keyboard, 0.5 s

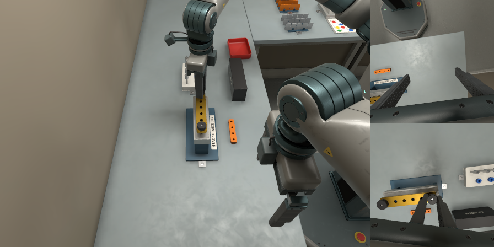R 20 585 581, 0 100 0, 27 0 96, 25. L 146 483 201, 0 100 0, -1 0 -100, 128. Base. Camera 729, -4 79 61, 100 5 0

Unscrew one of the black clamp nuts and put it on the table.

R> q62 x25
